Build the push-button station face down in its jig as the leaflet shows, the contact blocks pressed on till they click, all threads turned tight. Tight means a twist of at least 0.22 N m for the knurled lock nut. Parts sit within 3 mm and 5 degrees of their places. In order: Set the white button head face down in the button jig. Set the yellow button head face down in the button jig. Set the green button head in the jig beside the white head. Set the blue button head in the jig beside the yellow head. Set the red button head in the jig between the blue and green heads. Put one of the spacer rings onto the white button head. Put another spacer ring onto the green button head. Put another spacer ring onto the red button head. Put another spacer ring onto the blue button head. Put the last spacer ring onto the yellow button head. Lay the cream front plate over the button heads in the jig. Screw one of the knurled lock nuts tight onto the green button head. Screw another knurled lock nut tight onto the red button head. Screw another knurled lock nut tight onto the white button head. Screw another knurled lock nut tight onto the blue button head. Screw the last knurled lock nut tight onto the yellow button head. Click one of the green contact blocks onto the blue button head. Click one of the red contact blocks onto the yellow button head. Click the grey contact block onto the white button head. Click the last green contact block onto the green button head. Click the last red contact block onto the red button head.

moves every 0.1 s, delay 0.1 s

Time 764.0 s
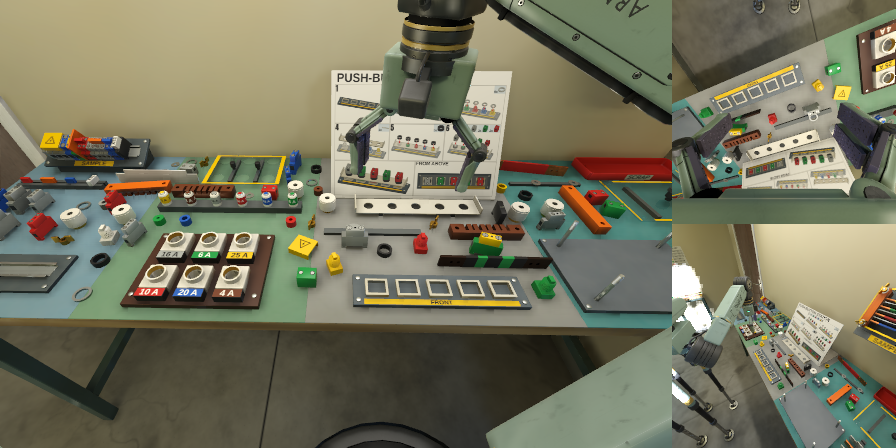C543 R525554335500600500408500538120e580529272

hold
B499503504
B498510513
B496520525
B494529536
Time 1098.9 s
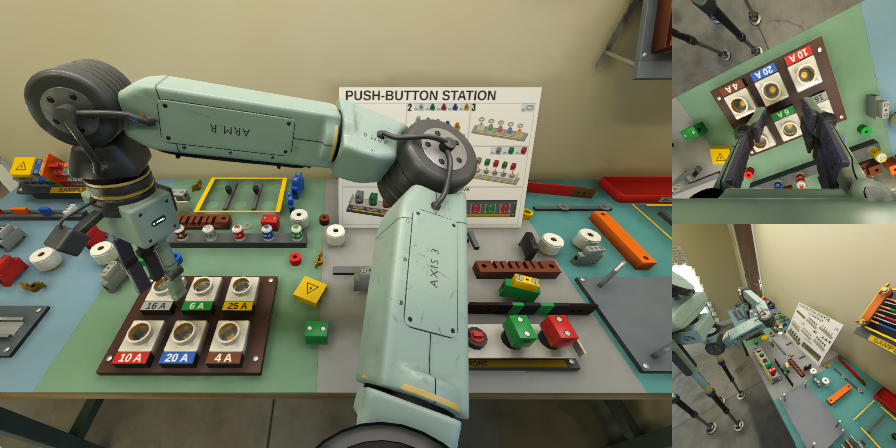C543 R438586318494599487409500542044e528550332

B485545500
B485543500
B486542500
B487540500
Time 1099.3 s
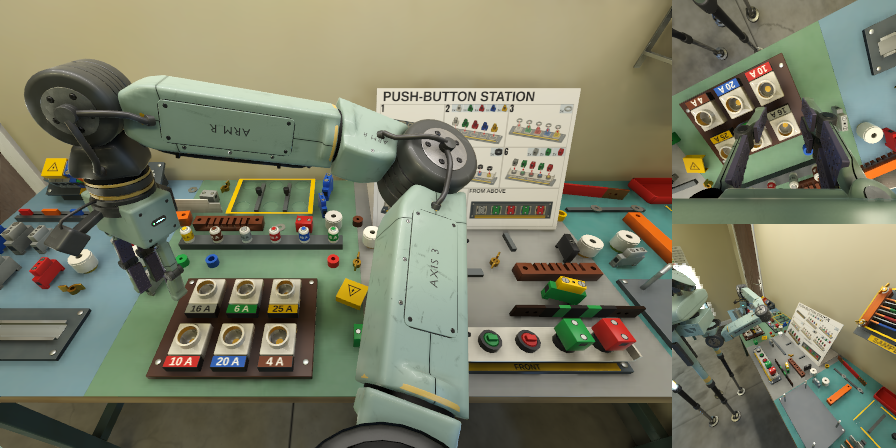C543 R438586318494599487409500542044e529550332

B487540500
B487539500
B488537500
B489535500
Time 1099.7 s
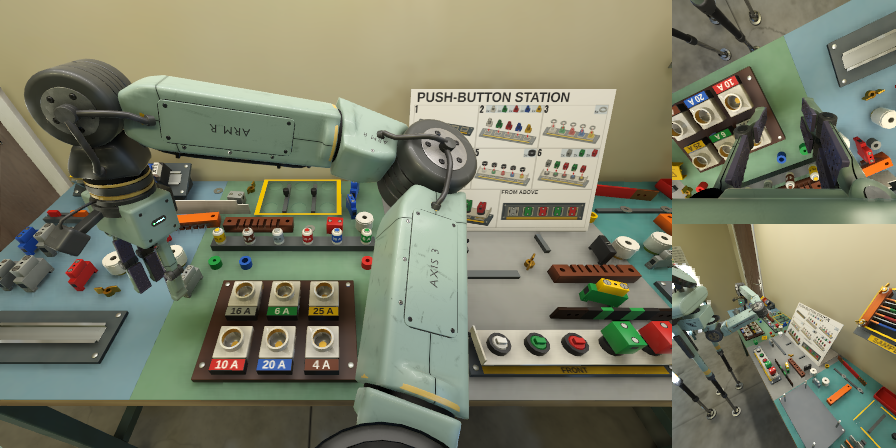C543 R438586318494599487409500542044e526550332

B489533500
B489532500
B490530500
B491528500
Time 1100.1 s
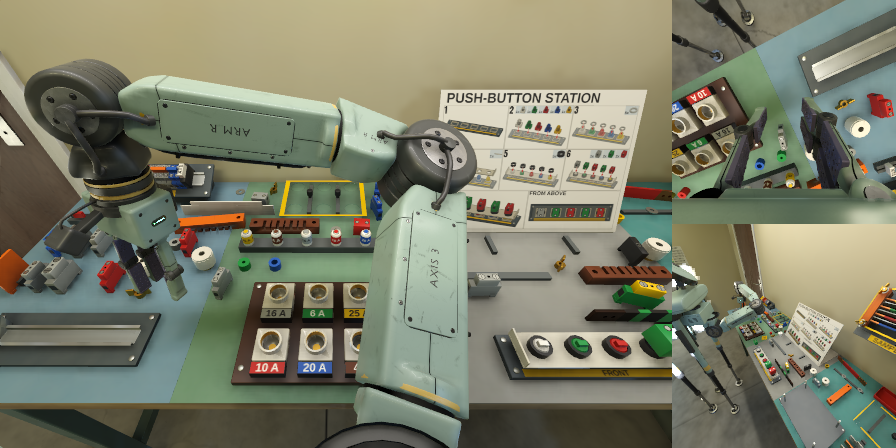C543 R438586318494599487409500542044e529550332

B492526500
B492524500
B493522500
B493520500
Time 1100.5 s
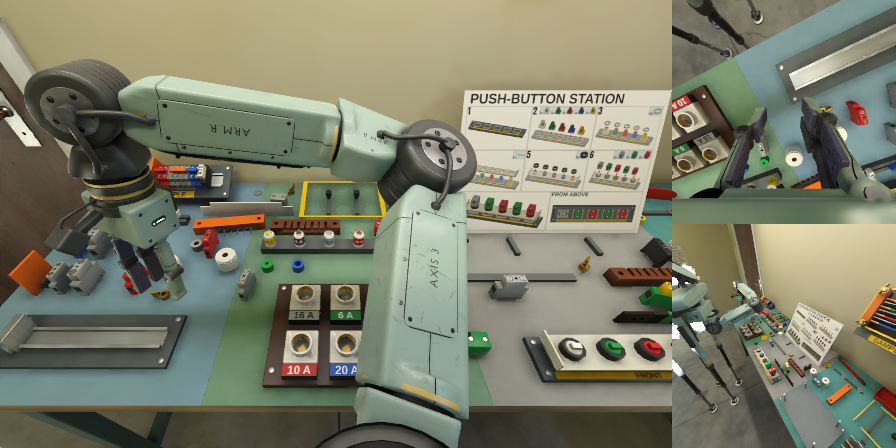C543 R438586318494599487409500542044e528550332

B494517500
B495515500
B496513500
B497512500
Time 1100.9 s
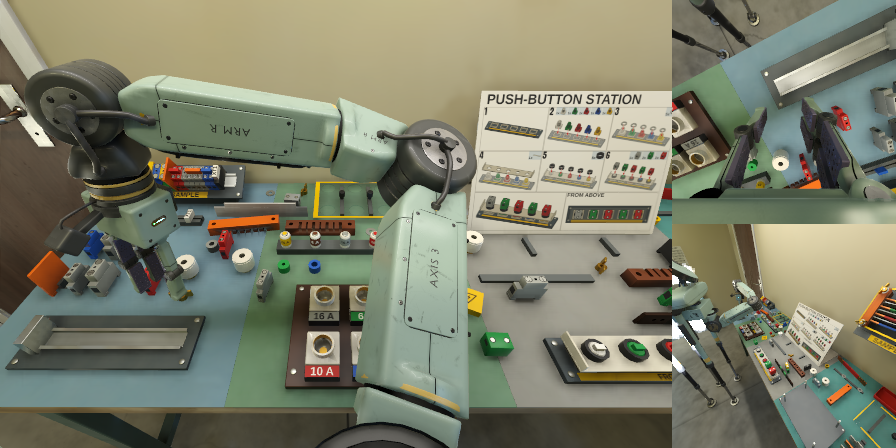C543 R438586318494599487409500542044e529550332

B497509500
B498506500
B499504500
hold
